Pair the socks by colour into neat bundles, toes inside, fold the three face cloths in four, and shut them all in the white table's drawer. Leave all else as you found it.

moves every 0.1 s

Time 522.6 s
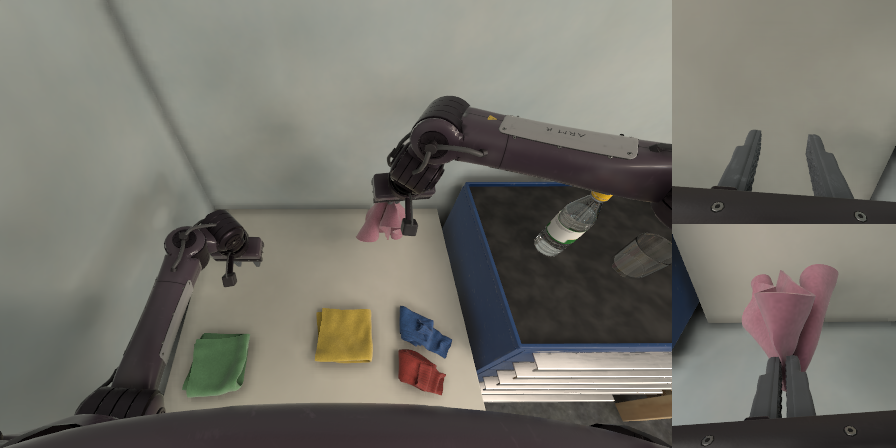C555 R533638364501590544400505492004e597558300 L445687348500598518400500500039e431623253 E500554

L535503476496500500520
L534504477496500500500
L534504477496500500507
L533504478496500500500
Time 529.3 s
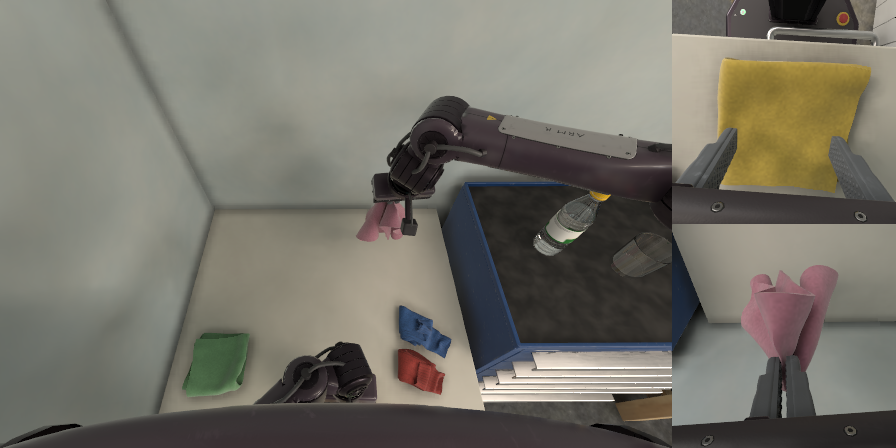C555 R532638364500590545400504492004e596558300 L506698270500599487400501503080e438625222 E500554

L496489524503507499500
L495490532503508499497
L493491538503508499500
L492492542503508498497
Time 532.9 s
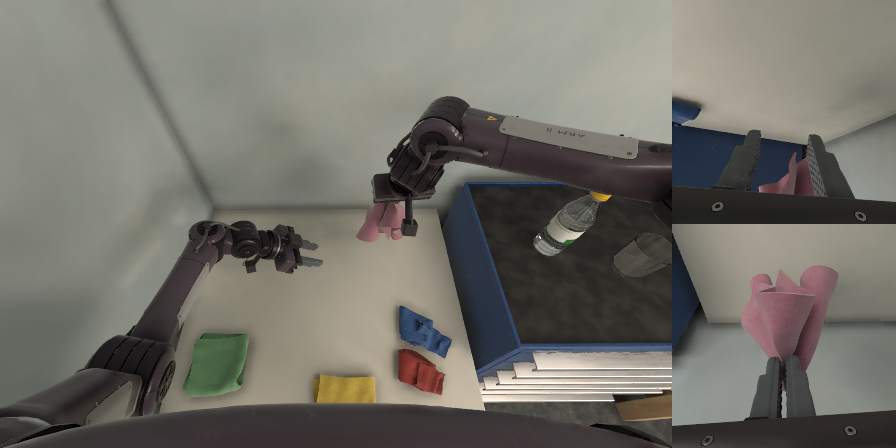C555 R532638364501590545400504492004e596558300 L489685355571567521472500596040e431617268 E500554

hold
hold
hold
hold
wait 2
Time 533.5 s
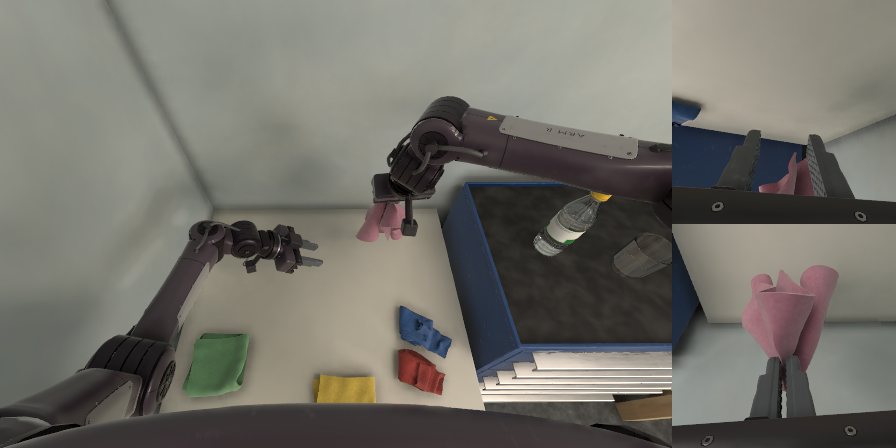C555 R532638364501590545400504492004e596558300 L489685355571568521471501596040e432617268 E500554

hold
hold
hold
R498500499 L491499498498495504500
R496501499 L482500498495491508497
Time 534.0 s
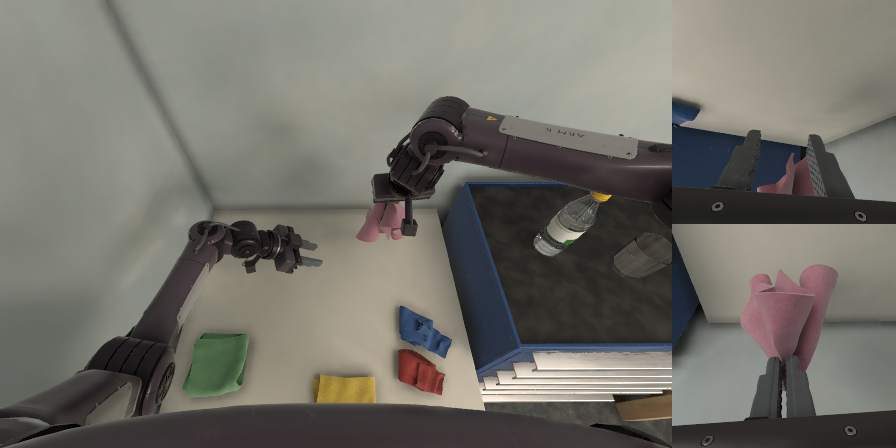C555 R532638364500590544400504492004e596558300 L487685354568570522469501595040e431618267 E500554

R494502499500501500500 L478501497494490510500
R493502499 L477500497494490510500
R492502499500501501500 L478501497494490510500
R491502500 L478501498494490510500
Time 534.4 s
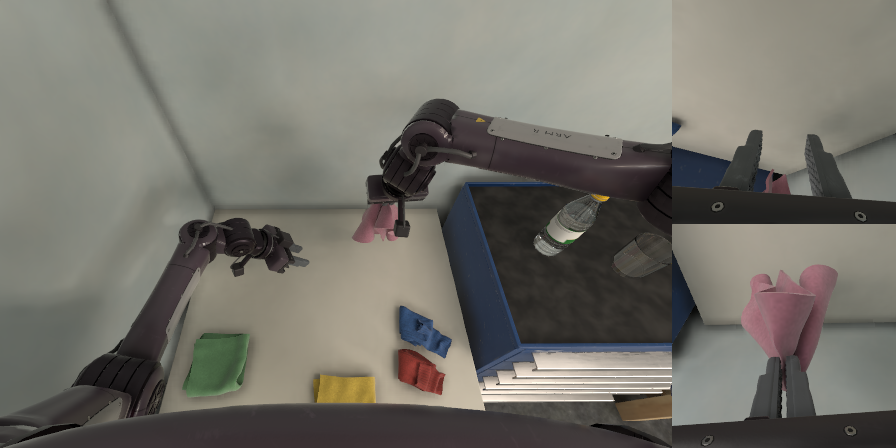C555 R529639364501590544400504493004e594559301 L478685354554581524454504589037e428619262 E500554

R491502500 L478501498493490511497
R490502499500501500500 L477501498493490510500
R490503499 L477501498494489508500
R488503500500501501500 L477501498495488507500
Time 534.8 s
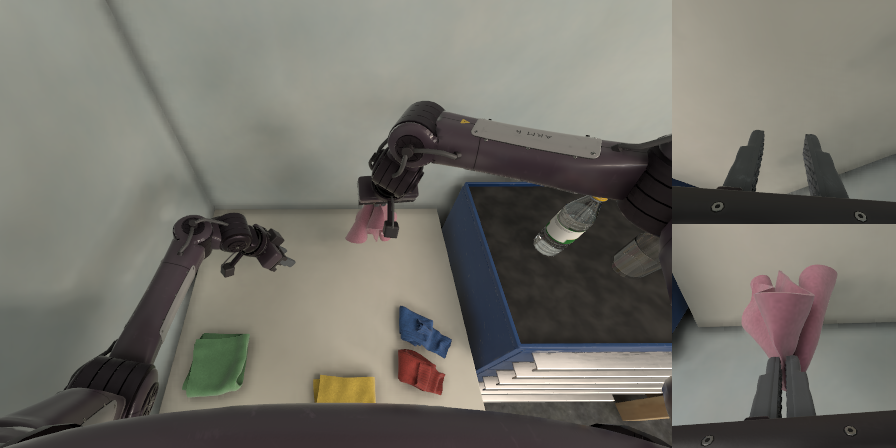C555 R525641364501590544400504494004e590560303 L467686353538590523439505579034e427619261 E500554

R487503500 L477501498495487507500
R486503500501501501500 L477501498495487507500
R485503500 L477502498495487506500
R484503500500501500500 L476503498495487506500
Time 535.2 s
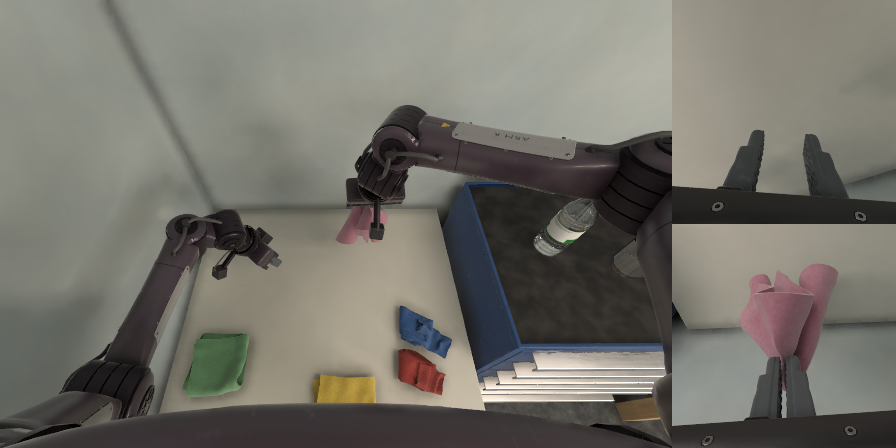C555 R519643365500590545400503495004e585562305 L457687353524595522424504565034e426619261 E500554

R483503500500502500500e481501507 L476503498495487507500
R482504500e481502506 L476503498495487507500
R481504500500501501500e480504505 L475503498495487506500
R481504500e480503505 L477503498496488506500
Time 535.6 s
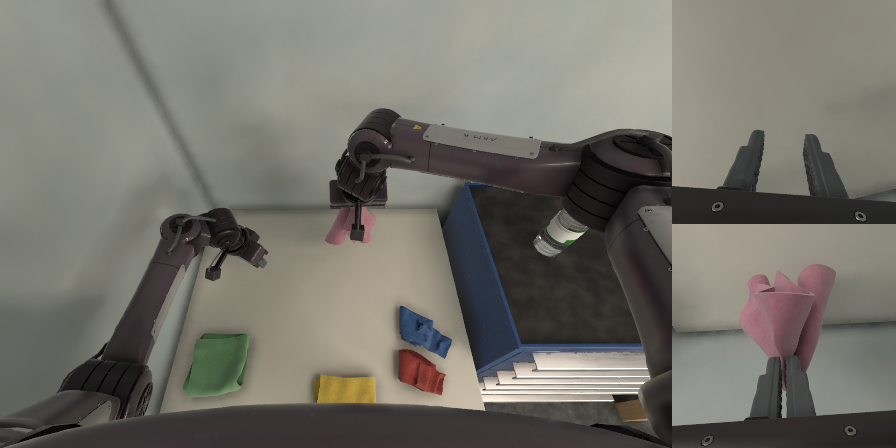C555 R511645366501590544400503497004e577563307 L446689352511598517413501549034e425619261 E500554

R489502499e487502503 L487501498497492504500
R497499499 L496499498
hold
hold
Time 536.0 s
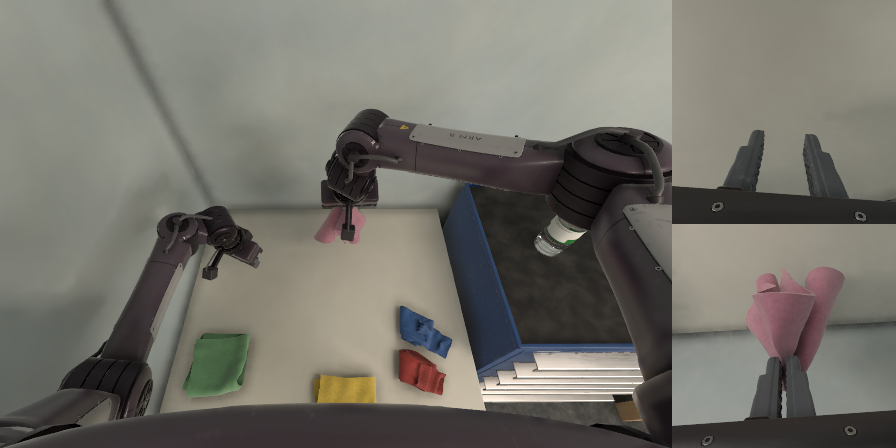C555 R508645366501590544400502497004e574563308 L443690352506599515409499542034e426619261 E500554

hold
hold
R493504498500501501500
R486508497500502501500
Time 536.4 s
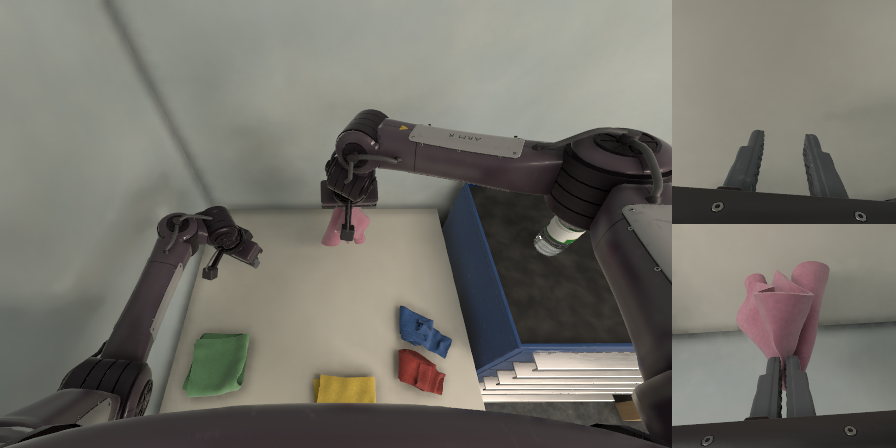C555 R506646366500590544400502497004e573564308 L442689352506599515409499542034e425619262 E500554

R485512495
R486513493501502501500
R489516491500502501500 L501499499
R490518488
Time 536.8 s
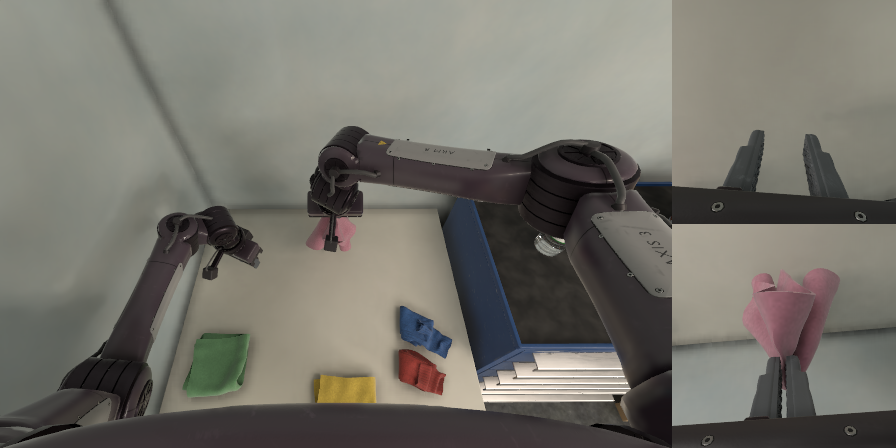C555 R500653363501590544400501500004e567568308 L443690352506599515409499543034e426619261 E500554

R492522481499501501500
R492525472499501501500
R494527466498500500500e495514496
R496528464497500500500e495513496
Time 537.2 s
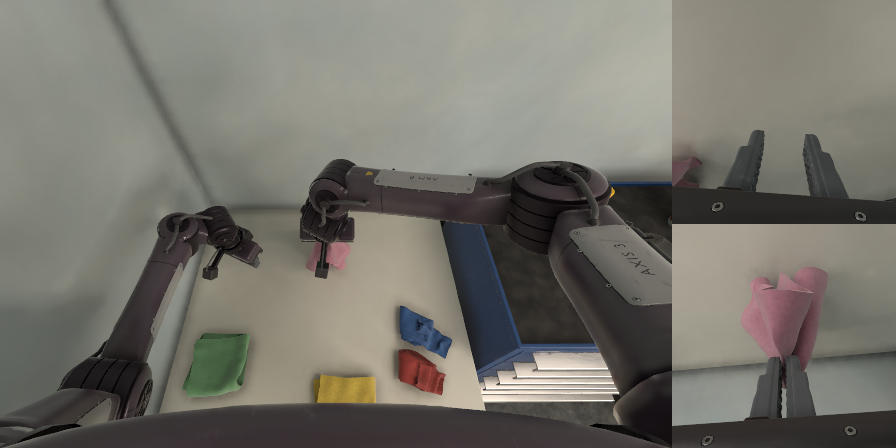C555 R496664353501591542400501500004e565575307 L443690352506599515410499543034e425619262 E500554

R497527464497500501500
R498526464497500500500e500522492
R499525465497501500500e501526489
R499524465496501501500e503527486
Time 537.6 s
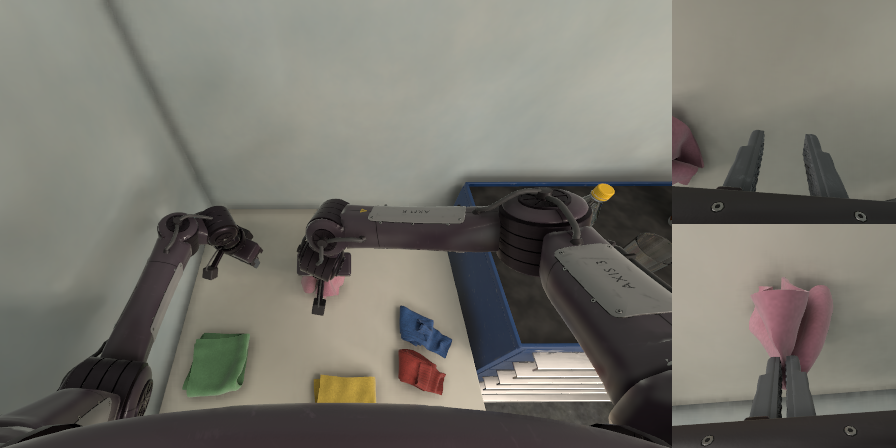C555 R495676337501593538400501500004e565583303 L443690352506599515410499543034e426619262 E500554

R500523467496500501500e504525485
R501523468497500500500
R502522469497500500500
R501521470496500500500e501517489
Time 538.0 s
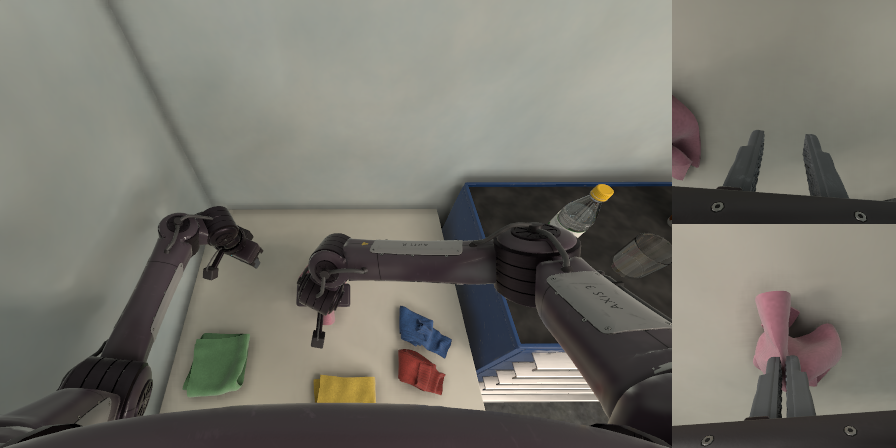C555 R495687323501595532400501500004e566593298 L443690352506599515410499543034e425619262 E500554

R501521472496500500500e502519486
R501520473496500500500
R501519474496501501500
R500517476497500501500
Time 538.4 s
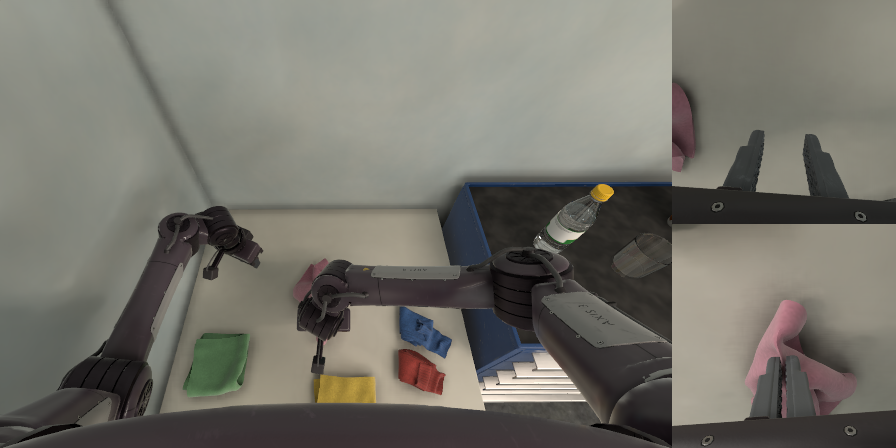C555 R495696312501596526400501500004e566600293 L443690352506599515410499543034e425619262 E500554

R501510485498500500500
R501502494
hold
hold
R501500498
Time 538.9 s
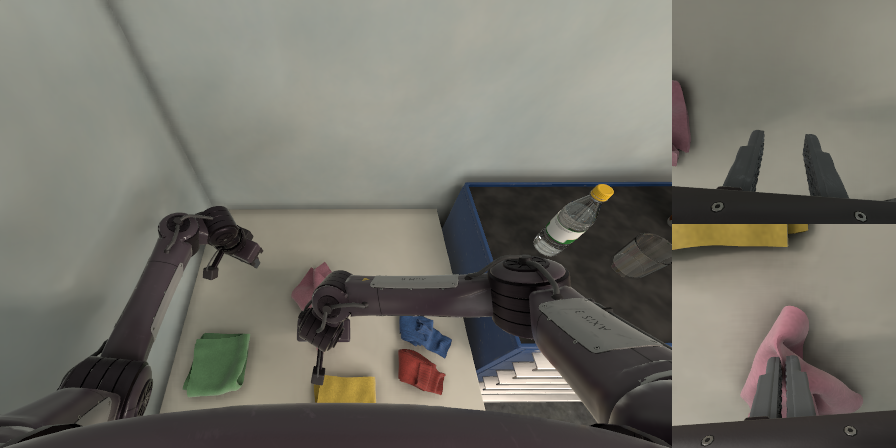C555 R495699308501597525400501500004e566602291 L443690352506599515410499543034e425619262 E500554

R501503492498500501500
R501507485496500501500
R501508482496501500500
R500507483496501500500
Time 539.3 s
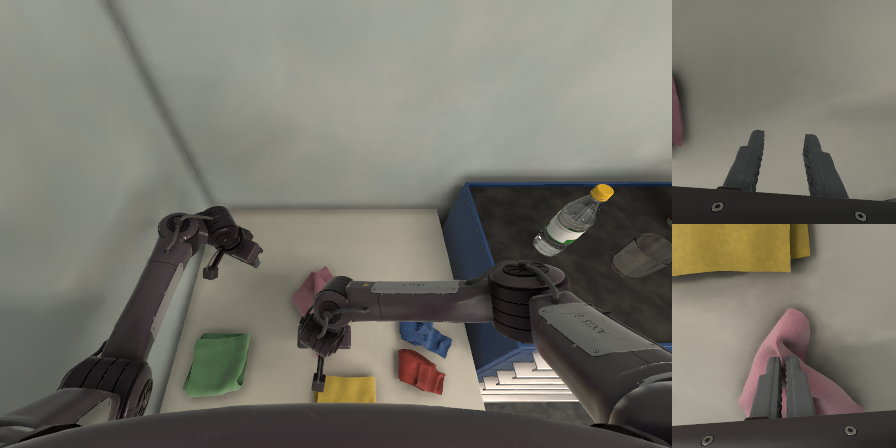C555 R495701303501598520400501500004e566603290 L443690352506599515410499543034e425619262 E500554

R500504490497500500500
R501501497
hold
R501499499
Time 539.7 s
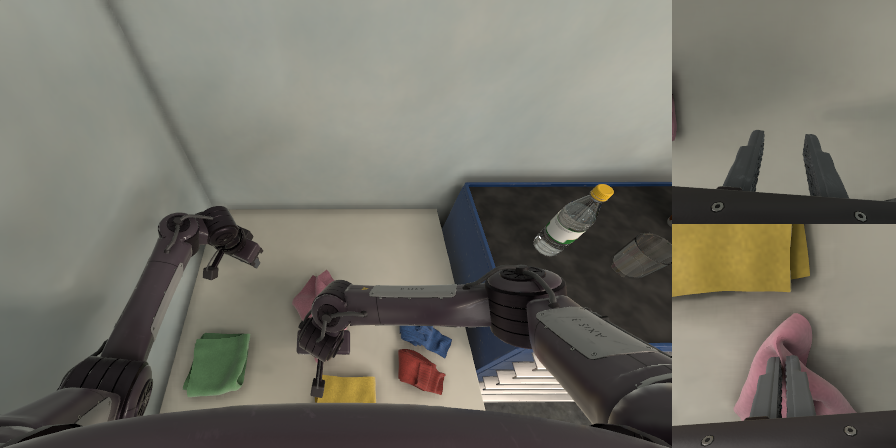C555 R495702301501598518400501500004e566604289 L443690352506599515410499543034e425619262 E500554

R501499499500500500512
Re499498503
hold
hold
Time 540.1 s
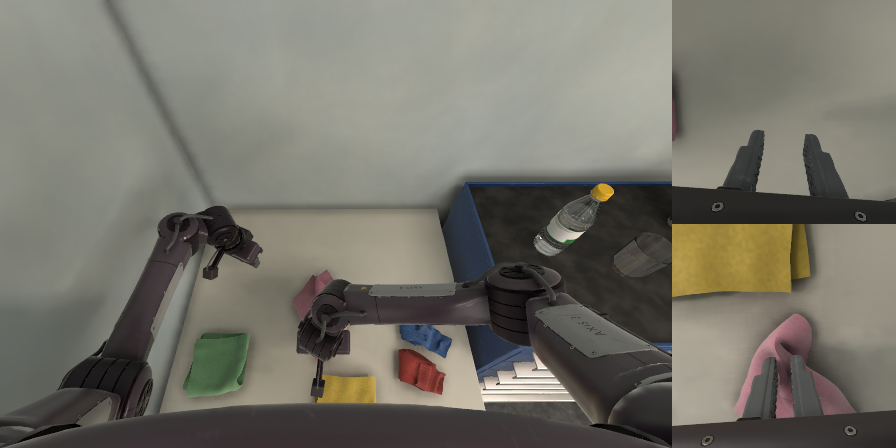C555 R495702301501598517400501500016e565604289 L443690352506599515410499543034e425619262 E500554

hold
hold
R501500499500500500516
hold
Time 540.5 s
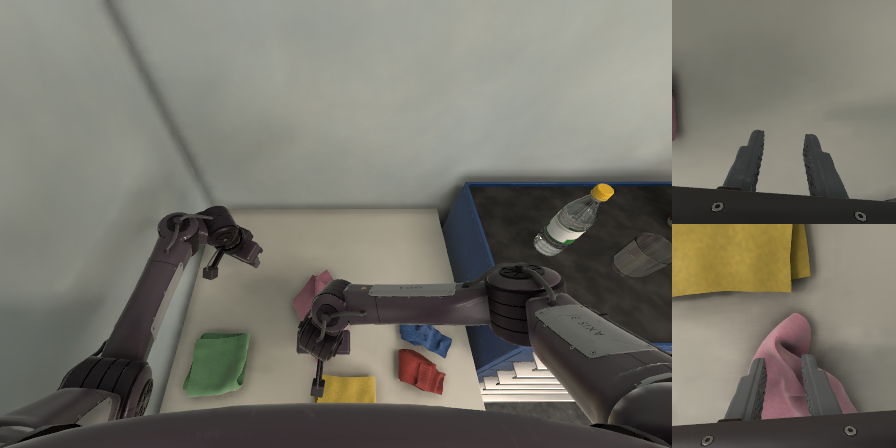C555 R495702301501598517400501500032e565604289 L443690352506599515410499543034e425619262 E500554

R501499499
hold
hold
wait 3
R502482499
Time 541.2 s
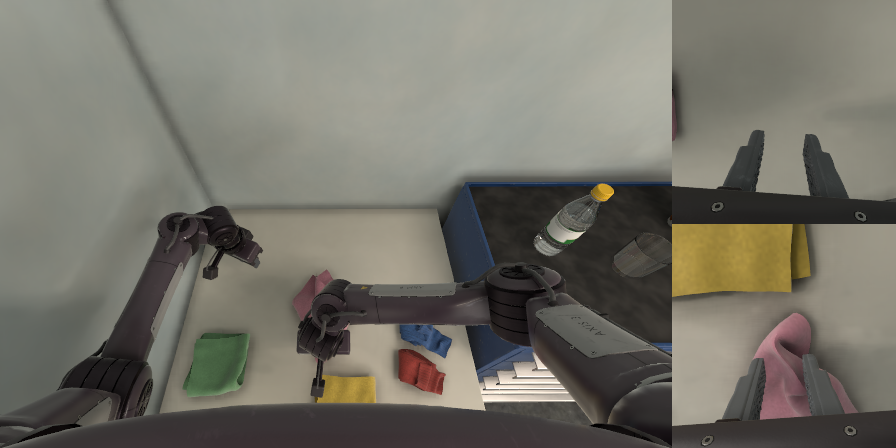C555 R495701301501599517400501500032e565604289 L443690352506599515410499543034e425619262 E500554

R503467499e512501497
R504470500501499500500e511501496
R508481501500497500500
R512488507500495500500
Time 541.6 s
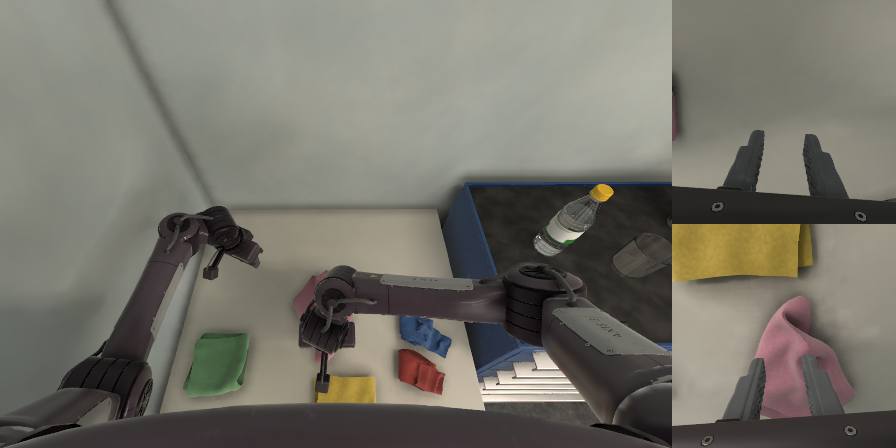C555 R497690302500598518400501497032e570603289 L443690352506599515410499543034e425619262 E500554

R518492514500493500500
R523494521500492500500
R527495524500492500500
R528496528500492500500
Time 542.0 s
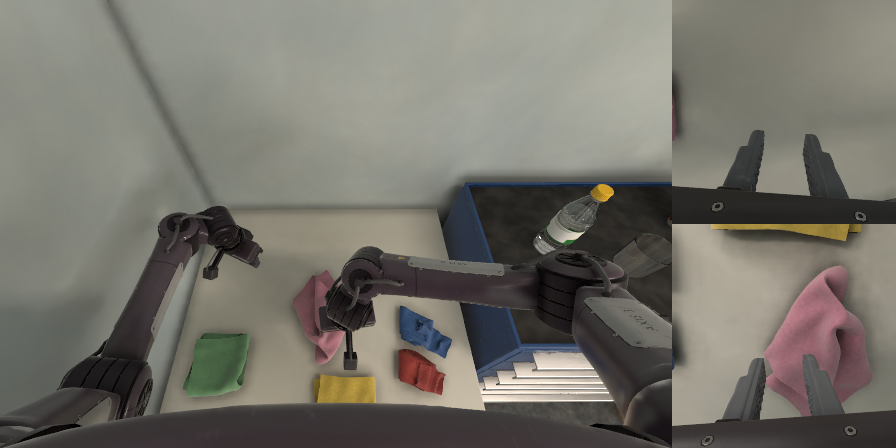C555 R507688312498598518401501485032e580598291 L443690352506599515410499543034e425619262 E500554

R528496530500492500500
R526497529500493500500e517483505
R523498529500493500500
R520500528501491500500
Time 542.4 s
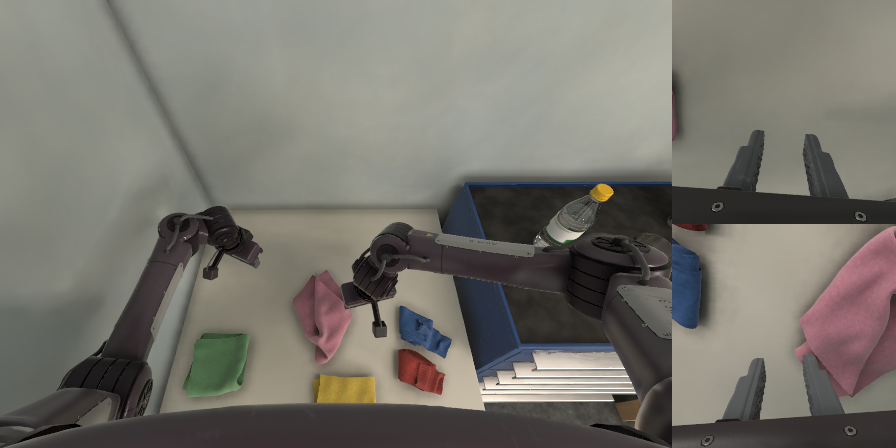C555 R518687325496598517404501473032e587591292 L442690352506599515410499543034e425619262 E500554

R516502527501489501500
R515505527501489501500
R514506529502489501500
R513508530502489501500
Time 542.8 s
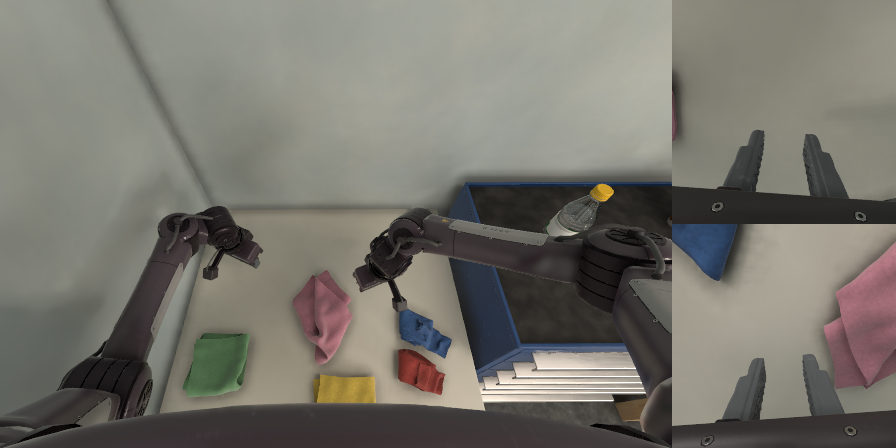C555 R524690338492598518410500457032e589588293 L442690352506599515410499543034e425619262 E500554

R511509527502490500500e492495508
R506505516501494500500
R502500505
hold
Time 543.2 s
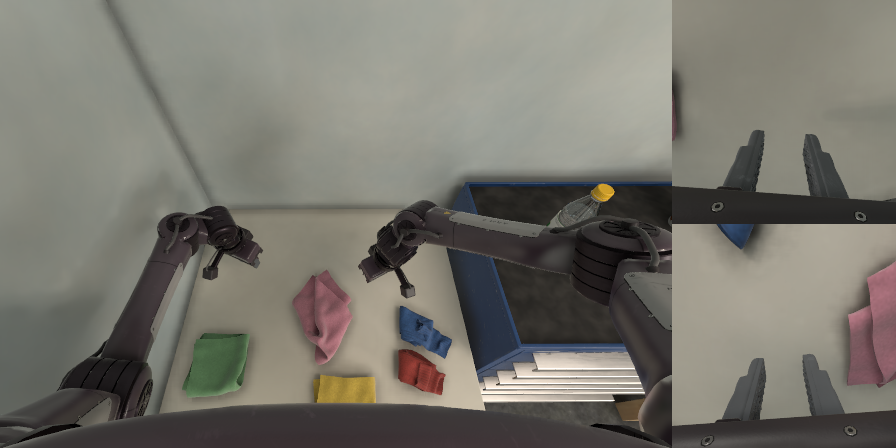C555 R527692344490598518413500450032e588586295 L443690352506599515410499543034e425619261 E500554

R500499498501500500500
hold
hold
R496498501500493499500 L501497499
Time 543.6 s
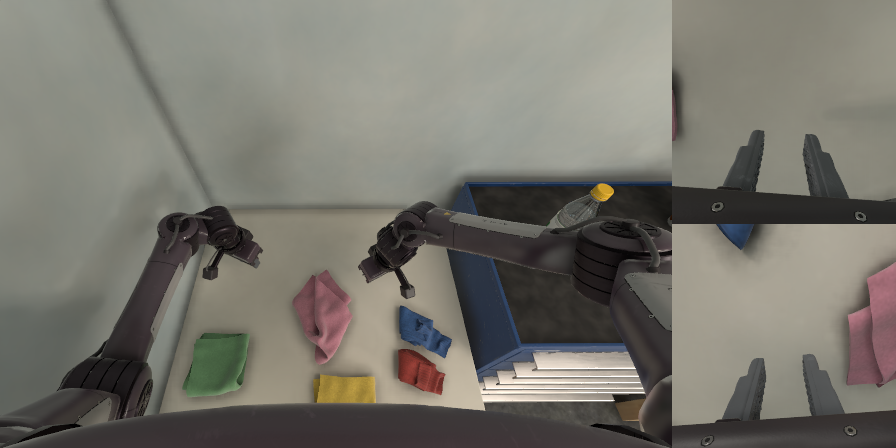C555 R526692344490598518414501449032e588586295 L442689352506599515410499543034e425619262 E500554

R490497501500485498500 L501496498
R488497502500483498500 L500495497
R488497501500483498500 L500495497500500501500
R489497501500483498500 L501495497
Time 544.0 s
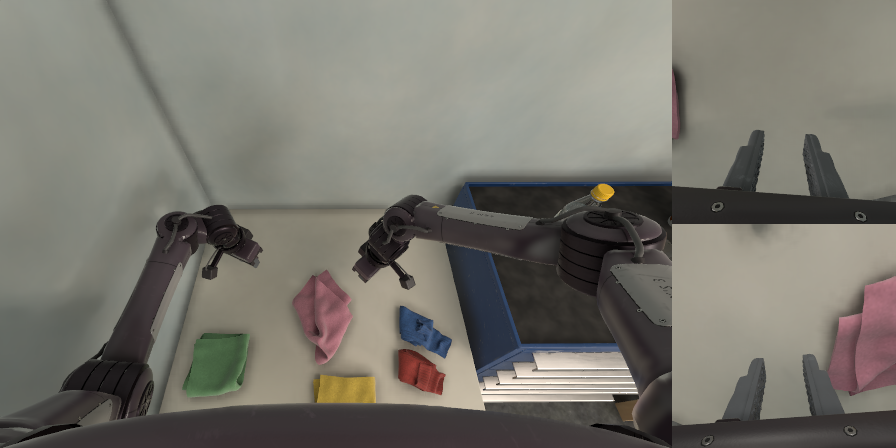C555 R521691345489598516430503428032e584585298 L443688351505599515410498543034e426619261 E500554

R489497501500483498500 L502495497
R489497501500482498500 L502494497
R489496502500483498500 L502495496499500500500
R489496501500483498500 L501495496
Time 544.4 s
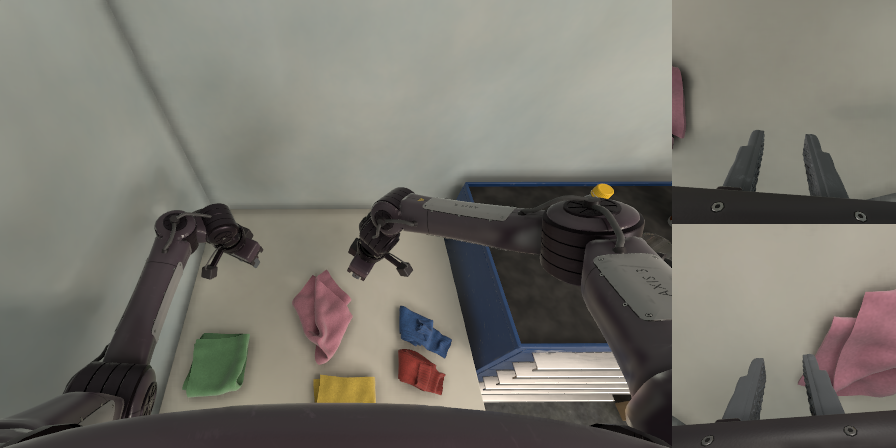C555 R516690347488599512452505413032e578583301 L443686350505599515410499543034e427620261 E500554

R489497501500483498500 L501495497
R489497502500483498500e481493508 L501495497
R489497501500483498500e480492508 L502495497
R490497501500483498500 L502495497
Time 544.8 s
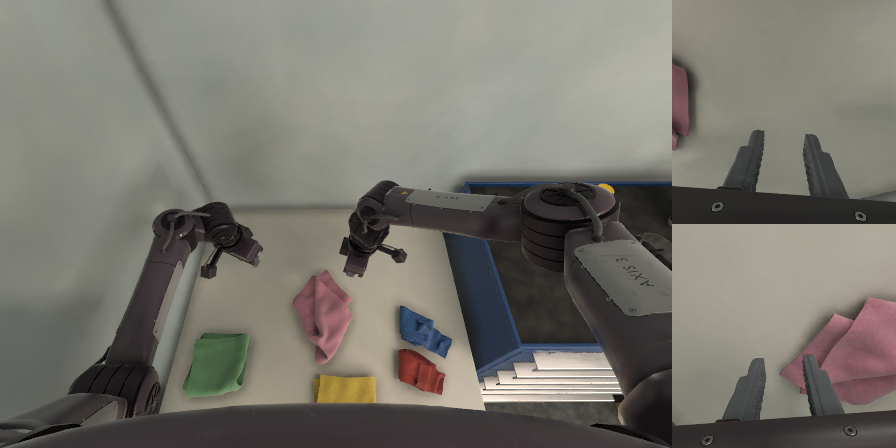C555 R511689348488599509477506403032e571580304 L444684350506599515410499543034e428620260 E500554

R490497501500483498500 L501495497499500500500
R490496501500483498500 L501495497
R489496501500483498500 L502494497
R489497501500483498500 L502495497
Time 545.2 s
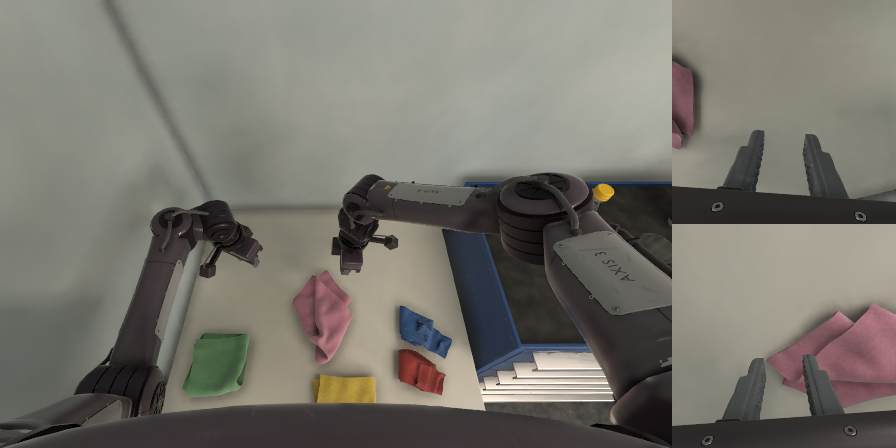C555 R506688349489599505503506400032e564578306 L444682349506599514409499542034e430620260 E500554

R489497501500483498500 L501495497500500501500
R490497502500483498500 L501495497
R490497502500483498497 L502494497499500500500
R490496501500483498500 L502494497
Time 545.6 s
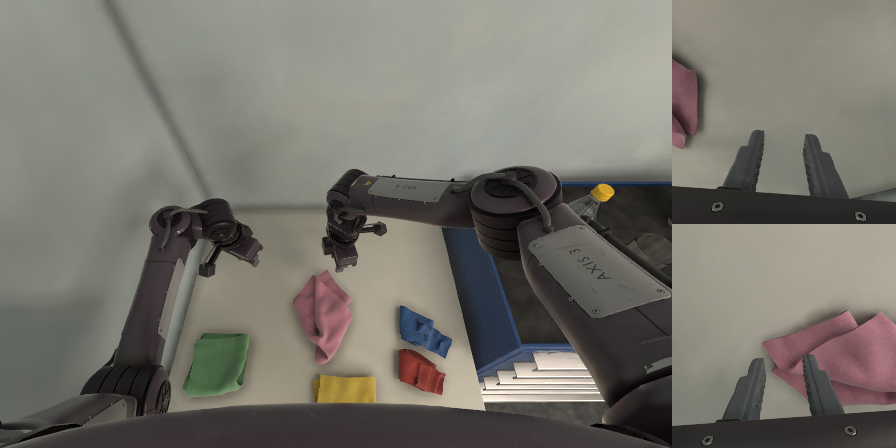C555 R501687350491600503530505405032e555576307 L445680348505599513409499543034e431621260 E500554

R491496501500483498500 L502495497
R490496501500483499500 L502495496
R491497501500484499500 L502495497
R495498500500490499500 L502496498
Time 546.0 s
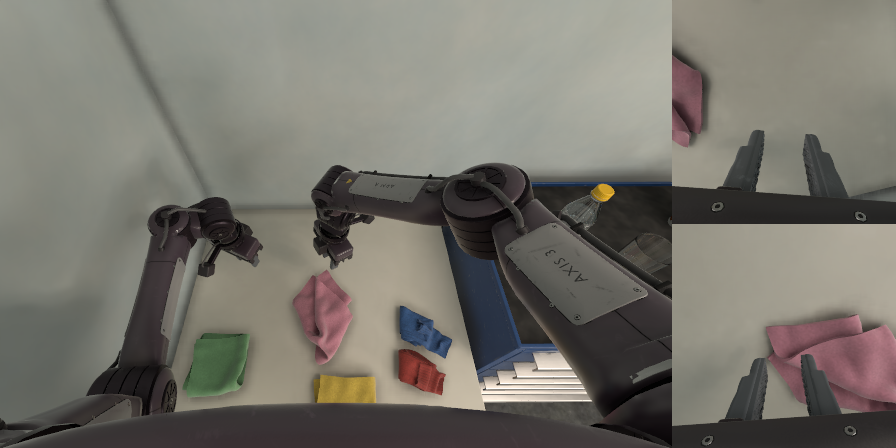C555 R497686351493600500552504415029e547575306 L445679347505599513410499543034e434621260 E500554

R499498499
hold
L501499499
hold
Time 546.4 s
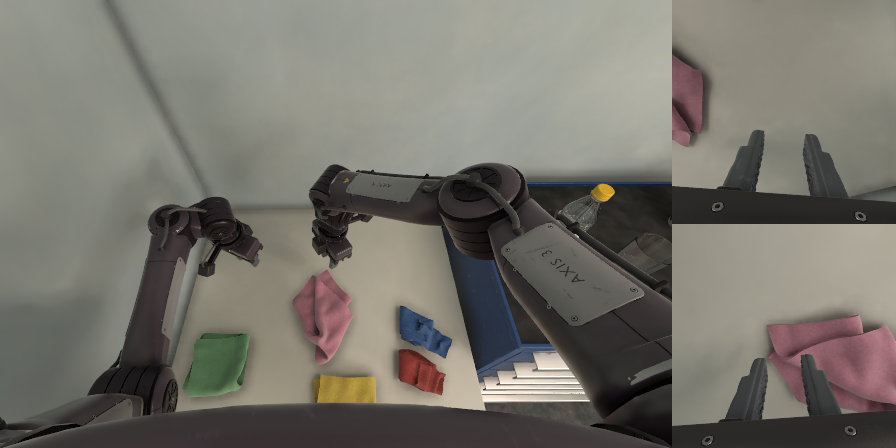C555 R496686351493600500553504415029e545575306 L445678347505599513409499543034e434621260 E500554

hold
hold
R502500497 L501498499
hold
R502499498
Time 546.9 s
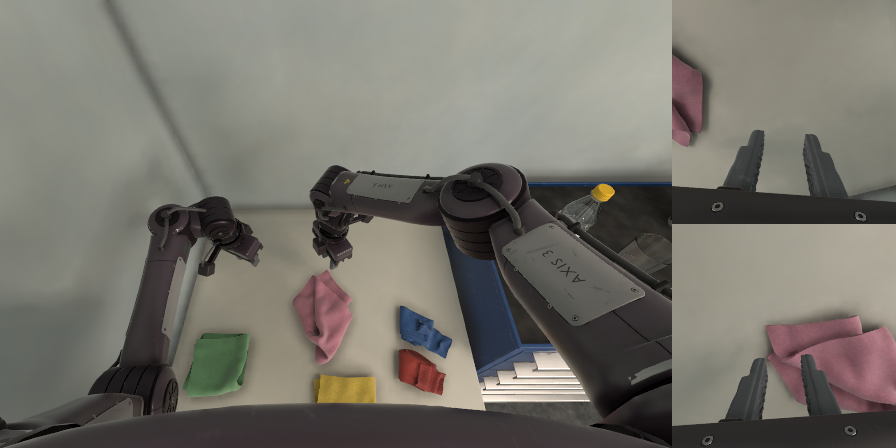C555 R497686351494600500553504415029e546575306 L445678347505599513409499543034e434621260 E500554

hold
hold
R501501498 L501501498e502502502
R501507498e496508499 L501507498e502508502
R501516498e495516499 L501515499e500515503
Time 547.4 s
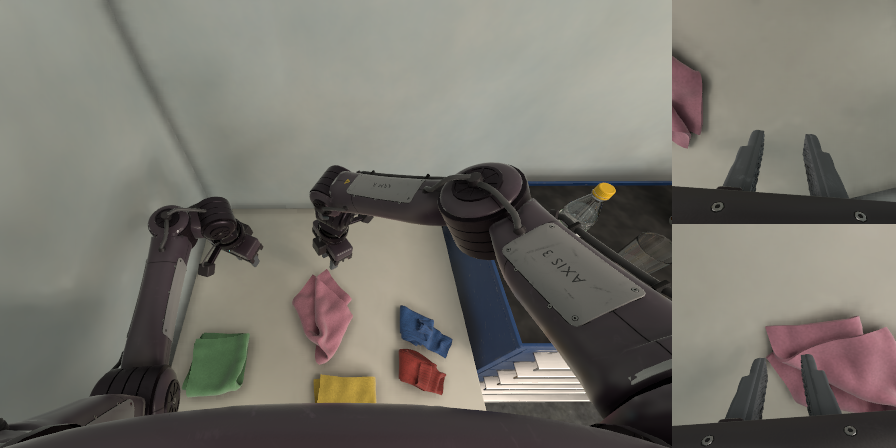C555 R497686351494600500553504415029e545574306 L445678347505599513409499542034e435621260 E500554

R501522499e494523498 L501522499e497519503
R501525499e494526497 L501525499e494519502
R502523499e495525498 L500523499e495519502
R502520498e497522499 L500519499e499519503
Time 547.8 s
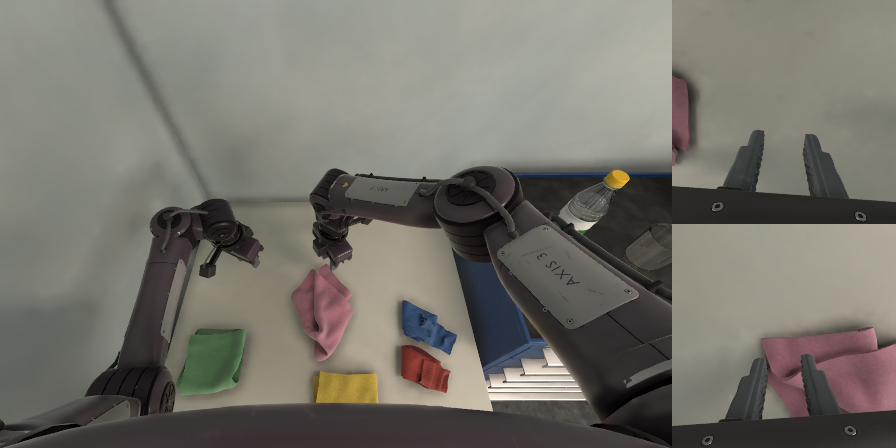C555 R497688351494600500553503415029e544575305 L445680347505599513409499543034e433621260 E500554

R501516498e499520500 L501516499e502519504
R501509498e501515501 L502510498e505517505
R502502499 Le504508504
hold
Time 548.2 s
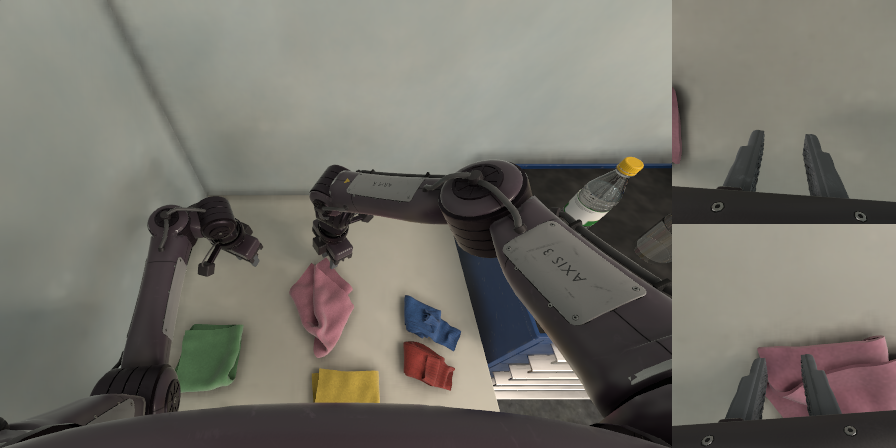C555 R497685351494600500553504415029e546574306 L445678347505599513409499542034e435621260 E500554

L501498499
hold
hold
R500505497499501500503
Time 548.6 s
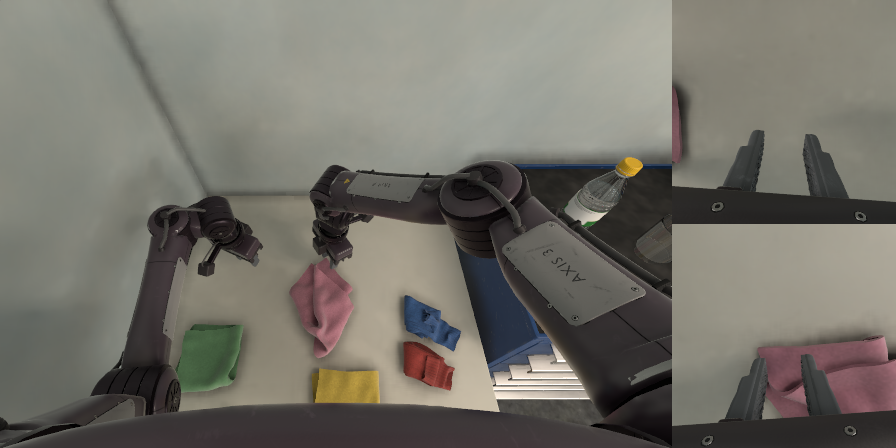C555 R497685351494600500553504415029e546574306 L445678347505599513409499542034e435621260 E500554

R500510496498503500500
R500511496498503500500
R499509496498503499500
R500505497
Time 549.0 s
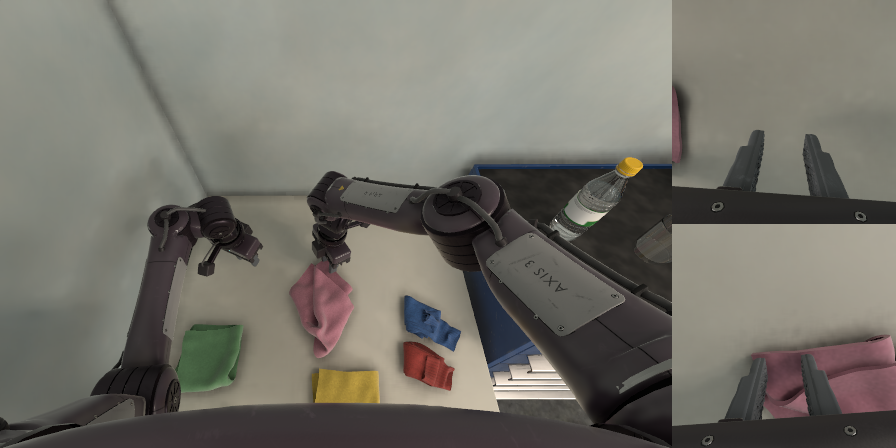C555 R496690350494600497549500413032e540578303 L445678347505599513409499543034e435621260 E500554

hold
hold
hold
hold
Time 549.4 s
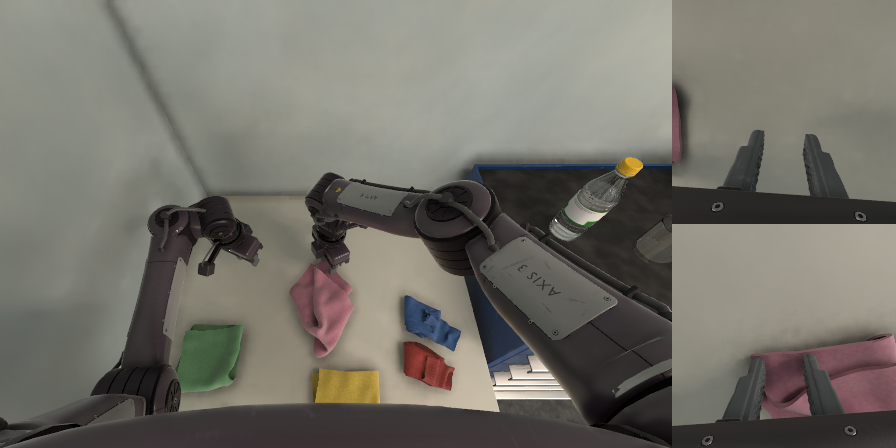C555 R496691350495600497549500413032e539579303 L445678347505599513409499543034e435621260 E500554

hold
R501503497
R501507497
R501505498
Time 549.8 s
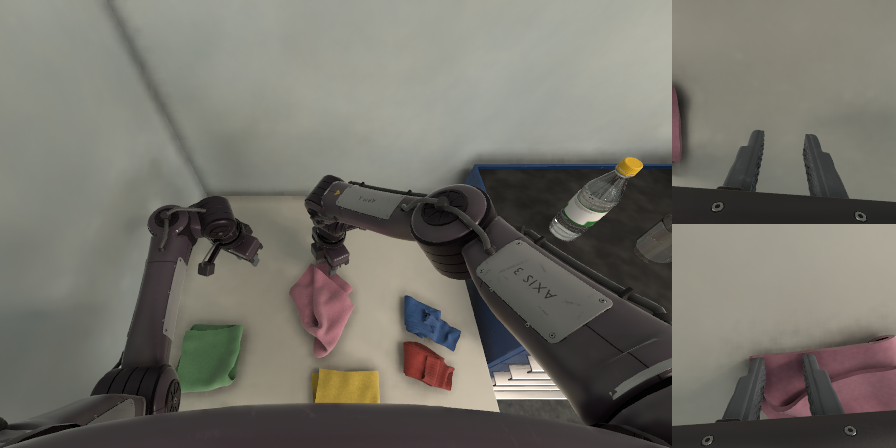C555 R496692350495600497549500413032e537580302 L445678347505599513409499543034e435621260 E500554

hold
hold
hold
R502500498
R502501498
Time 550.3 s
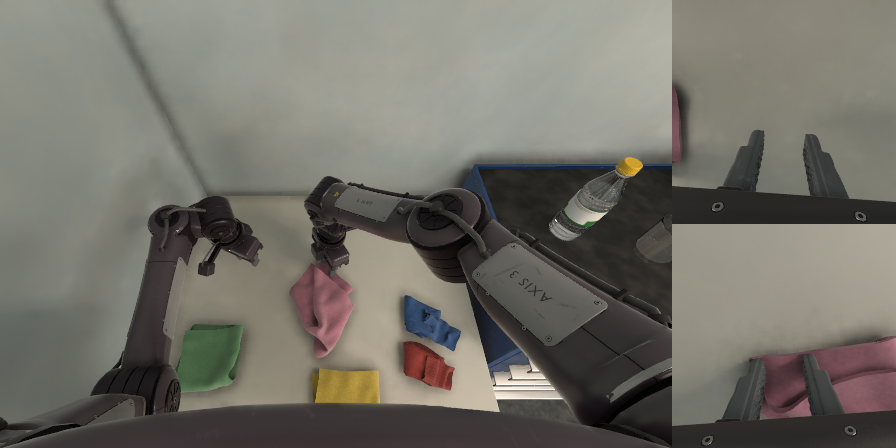C555 R496693350494600497549500413032e537581302 L445678347505599513409499543034e435621260 E500554

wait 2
R502501498
hold
R502501497500500501492
R503501496
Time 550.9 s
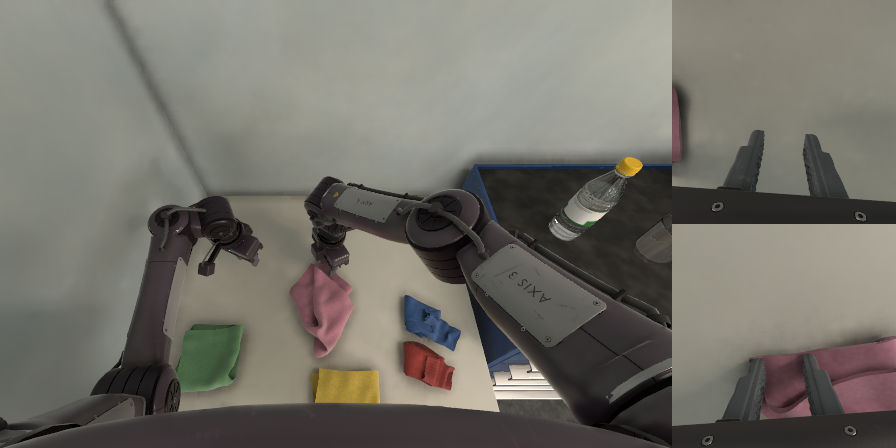C555 R496693350494600497549500413032e537581302 L445678348505599513409499543034e435621260 E500554

R503501495500500500490
R504502494
R504502494
R504501495500500500490
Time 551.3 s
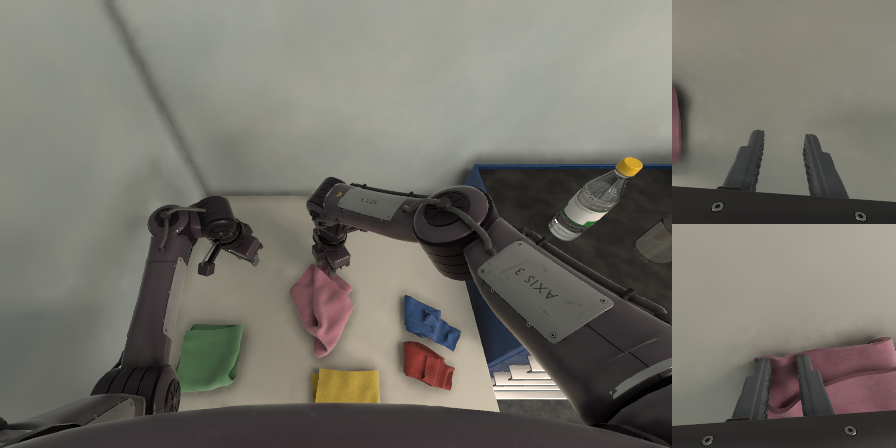C555 R496693349494600497549500413022e539581303 L445678348505599513409499543034e435621261 E500554

R504502494500500500490
R504502495500500500497
R504502495500500500494
R503502495
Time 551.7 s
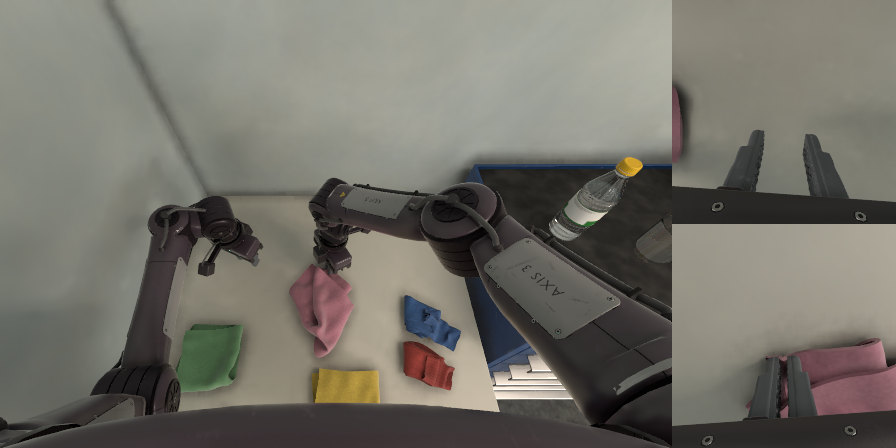C555 R497693348494600497549500413005e541580303 L445678348505599513409499543034e435621260 E500554

R503502496
hold
hold
hold
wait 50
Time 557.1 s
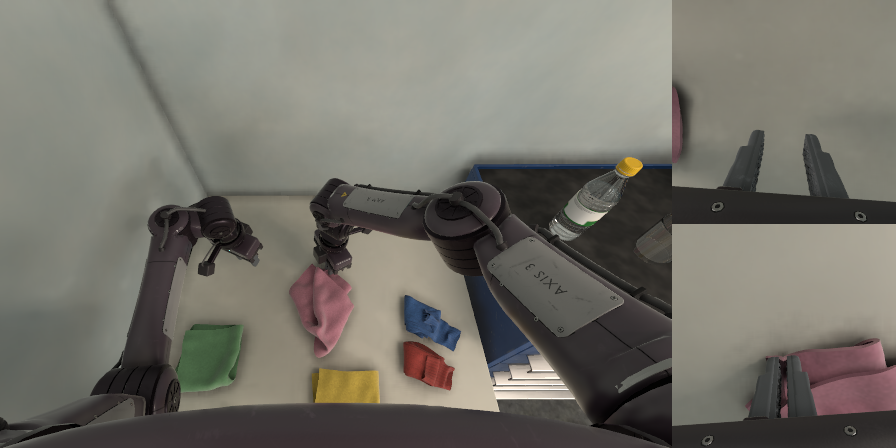C555 R497693348494600497549500413005e542580304 L445678347505599513409499543034e435621260 E500554

R505490496500505500500 L506500500
R507478496500510500500 L510500501
R508474498501513500500 L512499500
R508477497501514500500 L512499500
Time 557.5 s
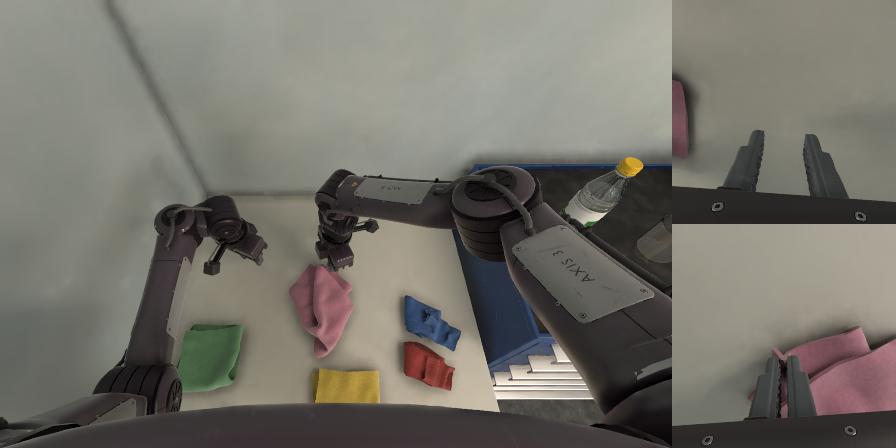C555 R499686347493600498537501407005e551575306 L448678348505599513409499543034e435621260 E500554

R509479497500515501500 L510499500
R509481498500515502500 L508499500
R510483498501516502500 L508500499500501500500
R511483498500516501500 L509500500
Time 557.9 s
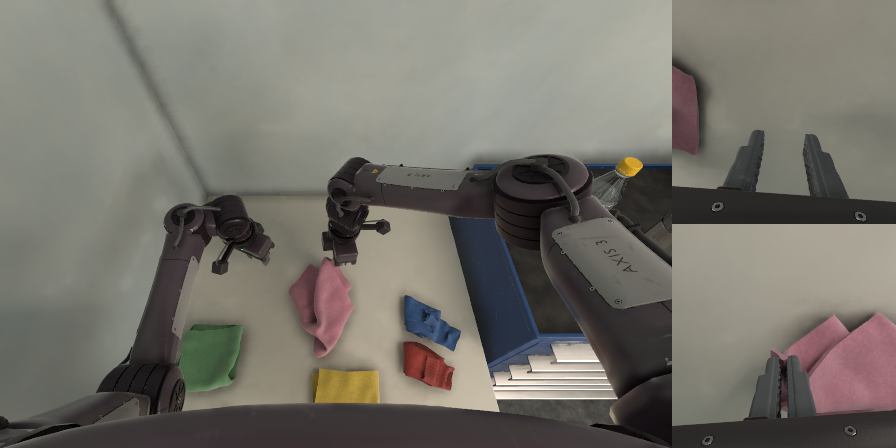C555 R503678346491600501515503401005e562572308 L452679348505599513410499543034e436621261 E500554

R511484498500516501500 L509500500
R511486497500516501500 L508499500500501500500
R512488496500516501500e517495498 L507499500
R512488497501516501500 L507499500
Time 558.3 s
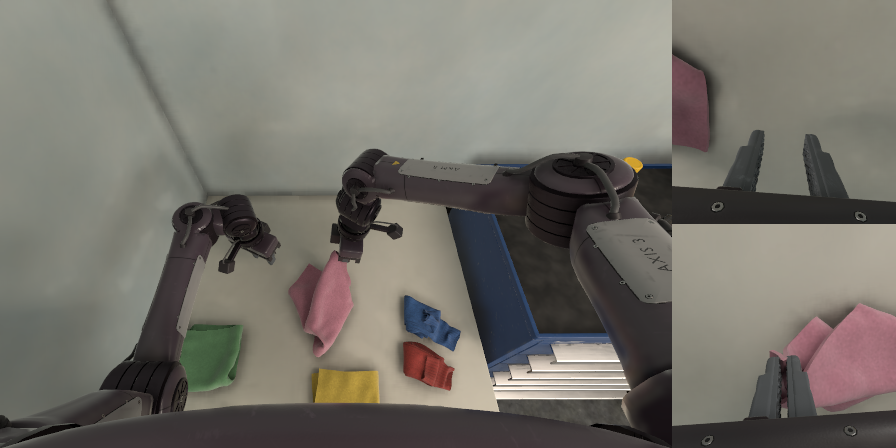C555 R507672346490599504490503401005e571570307 L455679349505599512410499544034e437621262 E500554

R512490498501516502500 L507500499500501500500
R512492498500516502500 L508500499
R512494497500516501500 L508499499
R511495497500516501500 L508499499
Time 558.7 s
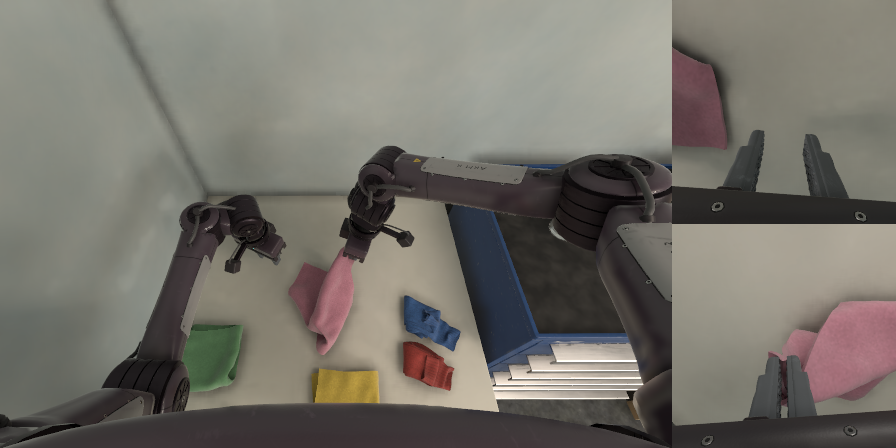C555 R512668345490599507466503406005e578570305 L458679349505599512411499545034e437621262 E500554

R510497497500516501500 L508500499500501500500
R510497497500516501500 L508500499
R511498497501516501500 L507499499
R510498497501516501500 L507500499
